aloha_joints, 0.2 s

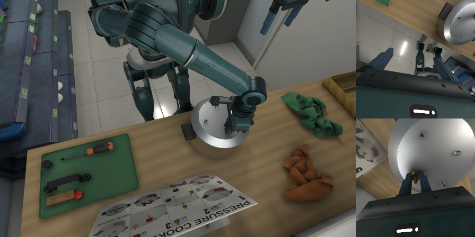R joints 116 -3 -134 67 -44 66 170, 525 1 987, -1 0 -100, -85 52 0, 21. L joints 151 56 -119 110 -53 102 -131, 353 267 1209, 0 0 -100, 0 -100 0, 110. Torso joints 408. Base. Camera 677 -347 1552, -41 31 -86, 51 86 7
[2.631, 0.976, -2.078, 1.911, -0.919, 1.781, -2.285, 1.00, 2.028, -0.051, -2.334, 1.173, -0.768, 1.149, 2.973, 0.19, 0.408, 0.000, 0.000, 0.000]

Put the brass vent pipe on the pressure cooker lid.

[2.631, 0.976, -2.078, 1.910, -0.919, 1.781, -2.286, 1.00, 2.022, -0.054, -2.336, 1.170, -0.766, 1.152, 2.973, 0.00, 0.408, 0.000, 0.000, 0.000]
